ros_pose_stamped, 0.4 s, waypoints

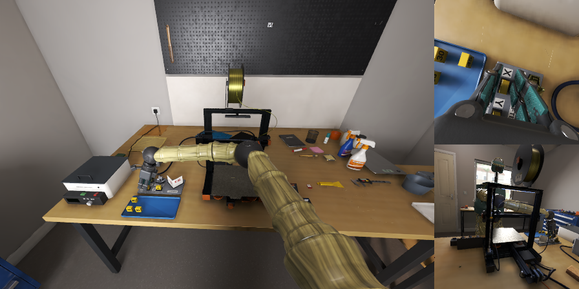R 877 160 44, 15 37 -92, 93 -37 0, 27. Base. Camera 136 -30 701, 81 -28 -52, -32 -95 0
pose: {position: {x: 0.8773, y: 0.1595, z: 0.0442}, orientation: {x: -0.809, y: -0.551, z: -0.169, w: 0.115}}
gripper: {position: 0.0269}
base: {forward: 0.0000, left: 0.0000, turn_left: 0.000}

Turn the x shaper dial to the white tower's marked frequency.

pose: {position: {x: 0.8752, y: 0.1564, z: 0.0615}, orientation: {x: -0.809, y: -0.551, z: -0.172, w: 0.112}}
gripper: {position: 0.0270}
base: {forward: 0.0003, left: 0.0000, turn_left: 0.000}
